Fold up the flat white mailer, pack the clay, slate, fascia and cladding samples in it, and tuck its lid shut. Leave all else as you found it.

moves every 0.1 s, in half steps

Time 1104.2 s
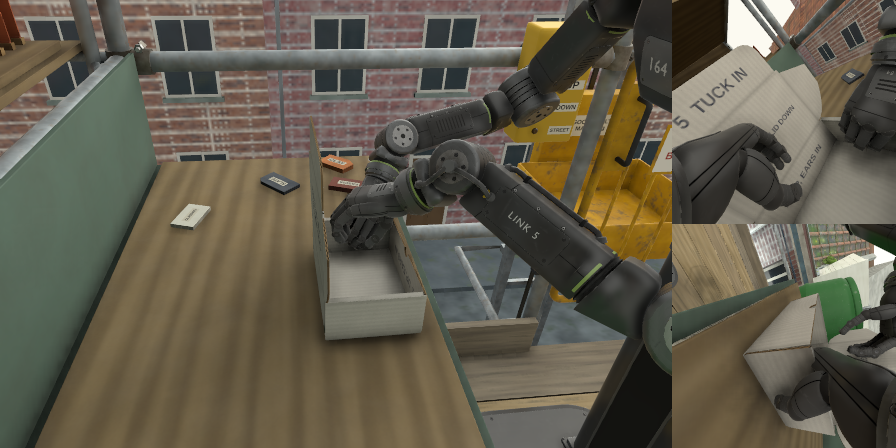C533 R514627429448585492506494400005t511537603i518554604m504555604r490556602l477557592e600575481 L513602396477597508591524467026t513480604i518441605m503441605r490441602l477439591e593580328

Rt500499500i500499500m500499500r500499500l501500500 L529504429500498500500
Ri500501500m500501500r500501500l500501500 L543506390500498498500e546502404
R502494498t500499500i500502500m500502500r500502500l500502500 L551506368500496498500e557494384
R502470498t500499500i500503500m500503500r500503500l499503500 L556508356498496498500
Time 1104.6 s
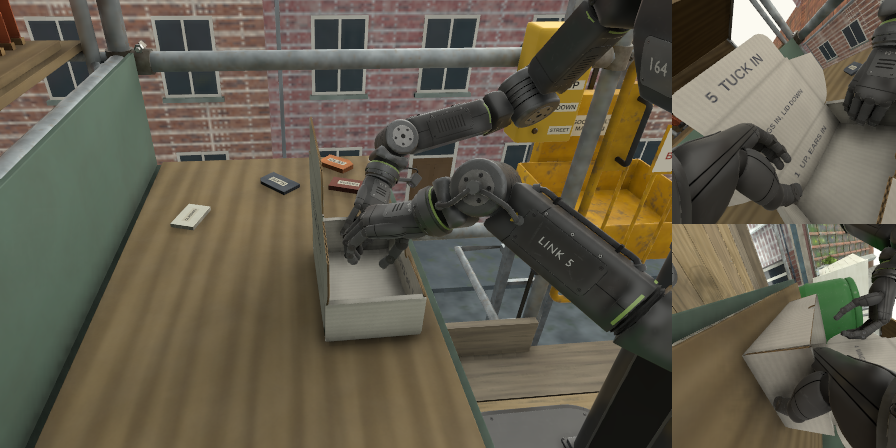C533 R514627429448585492506494400008t510534603i518555604m504556604r490557602l477557592e600576481 L517603384477597508591524468026t513480604i518441605m503441605r490441602l477439591e600581315

R502438500t500498500i500503500m500503500r500504500l499503500 L556506352498496498500
R502408500498502500500t500497500r500502500l500503500 L554506350498496496500
R504394502498506500500t500496500i500499500m500499500r500499500l500501500 L540504352498496496500
R509406514492520494500t501491501i500499501l500499500 L491500370
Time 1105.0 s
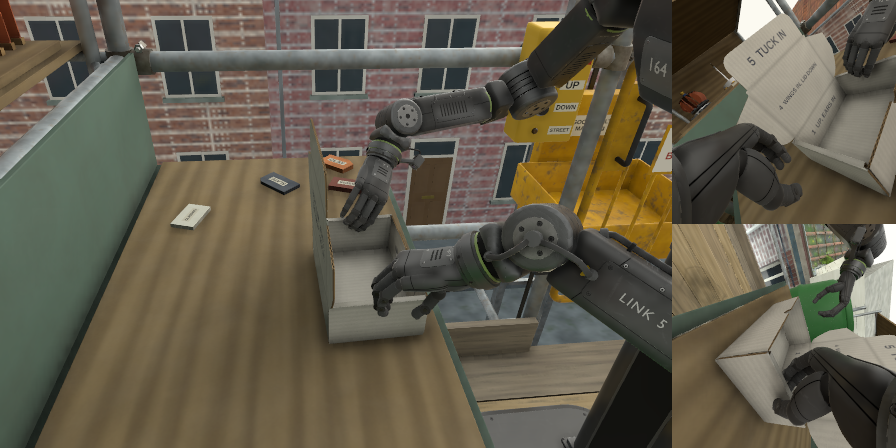C533 R514617429448585492505494400014t510532603i518558604m504559604r490560602l477561592e600572486 L526604360479597507593523470026t513480604i518441605m503441605r490441602l477439591e612575295

R515428531486536489500t502491501r500498500l500499500e533488523 L436496393498496498500
R520458543479550483500t502493501m500499501e551498516 L403494420
R522478551477558481500t501496501i500501500m500500501e562504509 L402492442
R524488555477562481500e564508501 L433492465500498500500
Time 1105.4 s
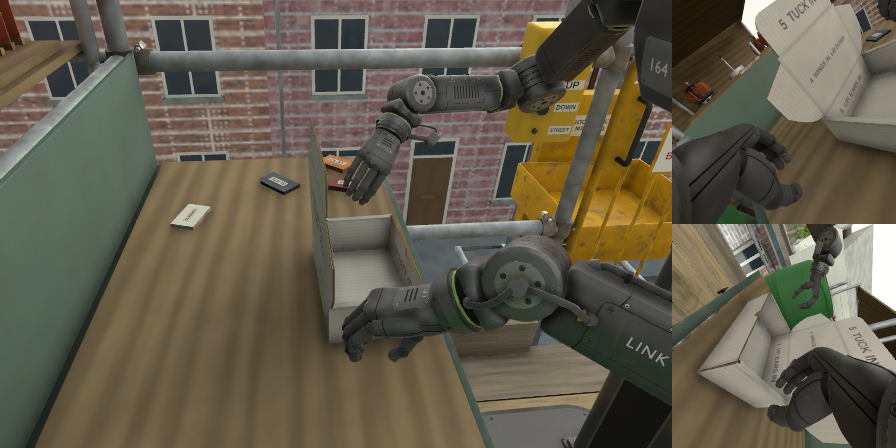C533 R516606434453588495484486402021t512523604i518557605m504557605r490558602l477560592e607571489 L517604343480598506593521471026t513480604i518441605m503441605r490441602l477439591e607569289

R526492553477562481500e564512493
R524498551477562481500t501499500e559518480 L490496494
R518508547477562481500
R510516542477562479500
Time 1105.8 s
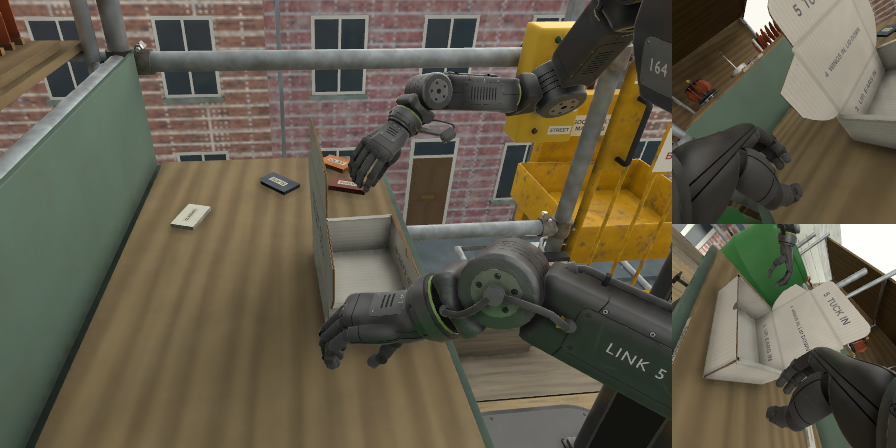C533 R520605443462593498450478417024t512521605i518558605m504558605r490558602l477560592e617574487 L511603339480598506594521472026t513480604i518441605m503441605r490441602l477439591e604568289

R504524540477562479500
R500528538477562479500
R501530536479562481500
R501528534481558481500
